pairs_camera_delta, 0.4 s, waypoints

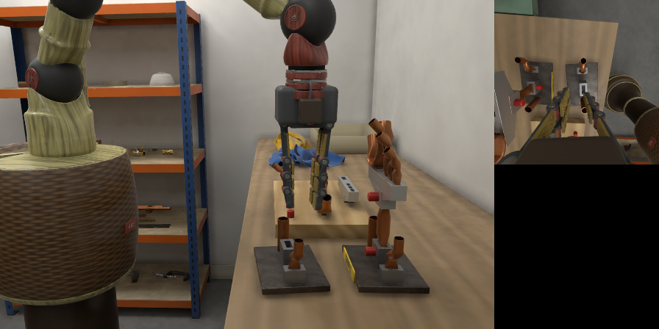R 93 50 676, 1 96 26, -100 2 -5, 30. Camera 345, -2 -98 -22

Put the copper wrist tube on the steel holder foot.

position x=+33 y=-45 z=+139 rotation rx=-0.8 ry=+2.3 rz=+0.3
